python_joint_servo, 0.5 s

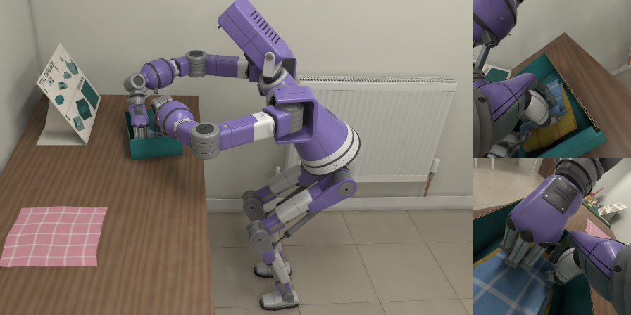R joints 124 23 -93 62 125 -69 -68, 601 -32 36, 0 1 -100, -16 99 1, 18, tips 15 30 125, 21 63 126, 4 63 125, -13 64 121. L joints 121 29 -89 95 96 -54 -18, 521 -42 37, 0 0 -100, -16 99 0, 18, tips 15 -30 124, 21 -63 125, 4 -64 125, -12 -64 122. Torso joints 275. Base. Camera 461 1681 1051, -11 -84 -54, -99 10 6
right.servo_j([2.164, 0.406, -1.625, 1.077, 2.178, -1.211, -1.193])
right.gripper.move(0.018)
right.move_thumb(0.015, 0.030, 0.125)
right.move_index(0.021, 0.063, 0.126)
right.move_middle(0.004, 0.063, 0.125)
right.move_ring(-0.013, 0.064, 0.121)
left.servo_j([2.109, 0.500, -1.550, 1.665, 1.677, -0.936, -0.309])
left.gripper.move(0.018)
left.move_thumb(0.015, -0.030, 0.124)
left.move_index(0.021, -0.063, 0.125)
left.move_middle(0.004, -0.064, 0.125)
left.move_ring(-0.012, -0.064, 0.122)
torso.move(0.275)
base.move(0.000, 0.000, 0.000)

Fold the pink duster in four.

right.servo_j([2.186, 0.371, -1.617, 1.093, 2.160, -1.204, -1.134])
right.move_thumb(0.015, 0.030, 0.124)
right.move_ring(-0.013, 0.064, 0.122)
left.servo_j([2.123, 0.560, -1.525, 1.706, 1.705, -0.968, -0.328])
left.move_thumb(0.015, -0.030, 0.125)
